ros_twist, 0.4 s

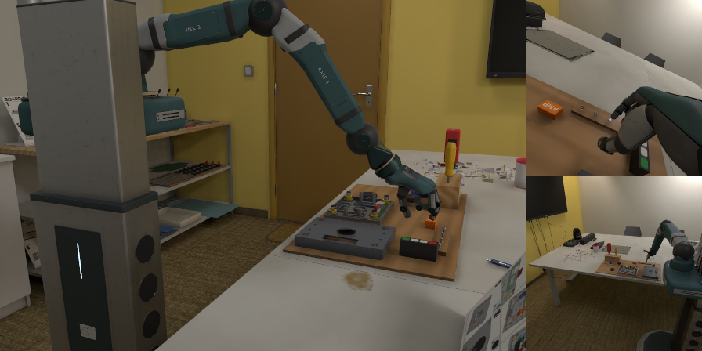R 263 -666 82, 32 -8 -94, -14 -99 4, 26, tips 15 18 124, 15 74 125, 6 43 74. Base. Camera -813 -737 416, 89 40 -22, 41 -91 -1

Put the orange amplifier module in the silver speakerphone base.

twist: {linear: {x: 0.198, y: -0.036, z: -0.014}, angular: {x: 0.01, y: -0.16, z: 0.05}}
gripper: {position: 0.021}
thumb: {thumb_x: 0.002, thumb_y: 0.011, thumb_z: -0.002}
index: {index_x: 0.000, index_y: -0.001, index_z: -0.001}
middle: {middle_x: 0.000, middle_y: 0.000, middle_z: 0.000}
cmd_vel: {linear: {x: 0.000, y: 0.000}, angular: {z: 0.000}}
